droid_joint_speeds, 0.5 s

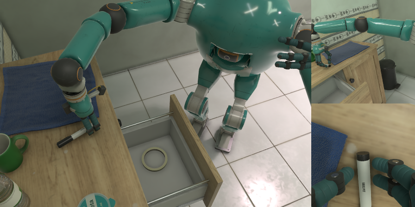R joints 136 60 -89 47 104 -99 -47, 685 -308 825, -3 0 -100, 44 90 -1, 22, tips 0 -20 146, 12 19 147, -12 19 146. L joints 77 46 37 130 -59 87 -102, 362 155 1044, 7 -99 -9, -96 -4 -27, 126, tips 0 75 145, 12 -74 147, -12 -74 147. Torso joints 228. Camera 1016 92 1524, -56 -27 -78, -43 90 -1

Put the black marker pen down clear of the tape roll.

[0.24, 0.42, 0.03, 0.78, -0.13, 0.19, 0.40, 0.45, 0.000, -0.038, -0.002, 0.000, 0.039, -0.002, 0.000, 0.040, 0.001, 0.00, 0.00, 0.00, 0.00, 0.00, 0.00, 0.00, 0.00, 0.000, 0.000, 0.000, 0.000, 0.000, 0.000, 0.000, 0.000, 0.000, 0.001]
